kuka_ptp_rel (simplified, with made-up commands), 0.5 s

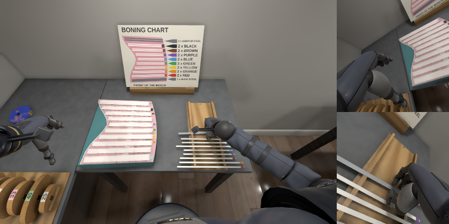R joints 1 41 -29 107 8 -63 54, 456 -286 773, -3 0 -100, 97 -23 -3, 3, tips 17 34 107, 18 60 108, 7 43 74, -10 40 66, -22 40 59. L joints 9 37 1 144 35 -107 30, 402 269 1033, 0 0 -100, -100 0 0, 96, tips 15 12 123, 21 -106 124, 4 -106 125, -13 -107 122, -28 -104 102. Torso joints 765. Base. Head -13 53. Camera 123 -16 1468, 58 -13 -80, -22 -98 0

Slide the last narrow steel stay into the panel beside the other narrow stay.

R: PTP_REL {A1 -0.97, A2 -0.35, A3 0.19, A4 0.07, A5 -3.00, A6 1.65, A7 1.27}
R: GRIP(3.2)
L: PTP_REL {A1 0.06, A2 -0.01, A3 -0.07, A4 -0.07, A5 -0.03, A6 0.01, A7 -0.01}
